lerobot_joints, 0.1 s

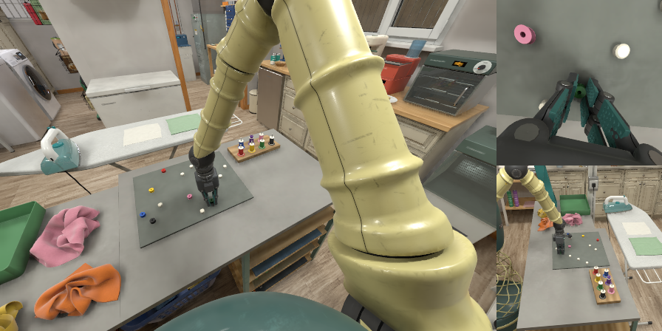R joints 137 1 20 117 -34 -27 48, 636 -63 30, 1 0 -100, -4 -100 0, 16. Torso joints 568. Base. Camera 129 -32 626, 71 -28 -65, -37 -93 0
{"j1.pos": 137.4, "j2.pos": 1.4, "j3.pos": 20.3, "j4.pos": 116.6, "j5.pos": -34.4, "j6.pos": -26.7, "j7.pos": 48.2, "grip.pos": 15, "t1.pos": 568.2, "forward.pos": 0.0, "left.pos": 0.0, "turn_left.pos": 0.0}

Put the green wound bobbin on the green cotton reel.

{"j1.pos": 138.7, "j2.pos": 3.6, "j3.pos": 20.3, "j4.pos": 116.0, "j5.pos": -34.2, "j6.pos": -29.2, "j7.pos": 46.3, "grip.pos": 0, "t1.pos": 568.2, "forward.pos": 0.0, "left.pos": 0.0, "turn_left.pos": 0.0}
